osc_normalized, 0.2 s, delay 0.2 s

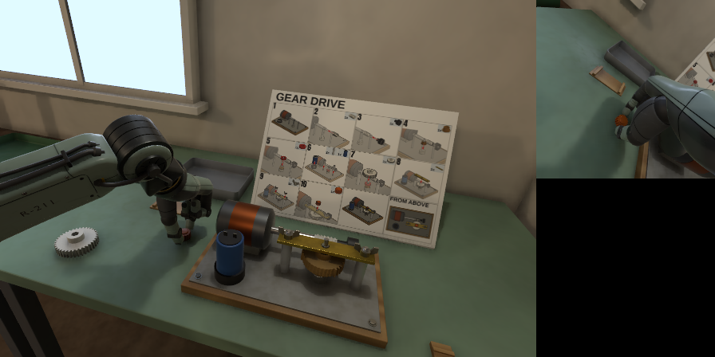R 477 -359 22, 0 0 -100, 96 -26 0, 15, tips 19 32 148, 20 79 150, 8 54 77, -14 51 68. Camera -3 -504 410, 88 -4 -47, -1 -100 7

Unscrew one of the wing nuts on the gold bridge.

[0.000, -0.001, 0.018, 0.000, 0.000, 0.000, 0.68, 0.000, 0.000, 0.000, 0.000, 0.000, 0.000, 0.000, -0.007, -0.001, 0.000, 0.006, 0.018]
